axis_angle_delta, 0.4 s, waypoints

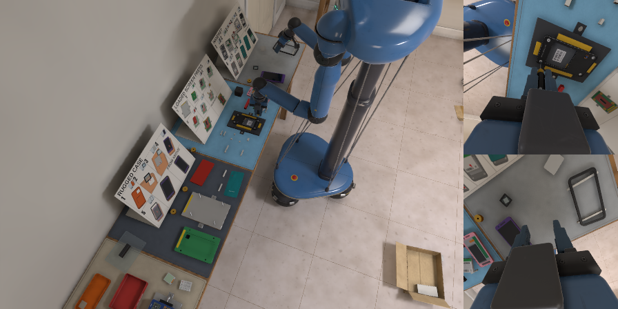R 399 -331 144, 34 -13 -93, -33 -95 1, 50. L 367 158 95, 0 0 -100, 99 14 0, 16. Base. Camera 33 1256 1518, 22 -47 -85, -93 -37 -4

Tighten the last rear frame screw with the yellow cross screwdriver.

right position: 0.0 0.0 0.0
left position: 0.0 0.0 -0.6; rotation: 0.00 0.00 -1.00 29.0; gripper: 0.0
base: 0.0 0.0 0.0
